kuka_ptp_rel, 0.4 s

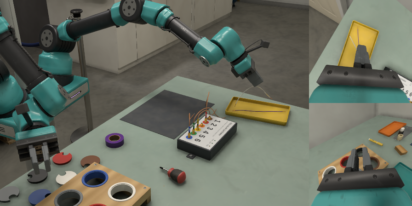R joints 18 27 112 30 -59 146, 609 -575 169, 72 -68 -15, -69 -73 0, 14. L joints -9 64 53 -55 35 -127, 952 179 124, 65 11 -75, 21 -98 3, 0. Camera 1147 -1067 684, -39 79 -47, 90 43 -2

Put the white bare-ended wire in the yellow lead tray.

L: PTP_REL {A1 2.75, A2 6.98, A3 -5.72, A4 0.05, A5 -2.06, A6 -3.53}
